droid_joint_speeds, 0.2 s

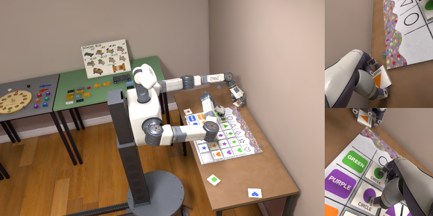R joints 74 -3 -87 78 43 -86 81, 548 142 34, -11 0 -99, 99 0 -11, 40, tips 15 9 124, 15 84 126, 6 44 73, -10 41 65, -21 40 59. L joints 74 22 -64 20 102 -67 -83, 746 280 15, 12 5 -99, -38 92 0, 36, tips 14 -11 125, 15 -81 125, 6 -43 74, -10 -40 66, -22 -39 59. Torso joints 596. Base. Camera 47 -1416 1474, 6 78 -63, 98 -16 -11

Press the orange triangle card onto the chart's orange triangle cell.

[-0.10, -0.03, -0.07, -0.14, -0.03, 0.13, -0.01, 0.58, 0.000, 0.000, 0.000, 0.000, 0.000, 0.000, 0.000, 0.000, 0.005, 0.000, 0.000, 0.000, 0.000, 0.000, 0.000, 0.05, -0.13, 0.02, -0.29, 0.02, -0.04, -0.17, 0.64, 0.000, 0.000, 0.000, 0.000, 0.000, 0.000, 0.000, 0.000, -0.009, 0.000, 0.000, -0.005, 0.005, -0.005, -0.006, -0.003, 0.000, 0.000, 0.00]
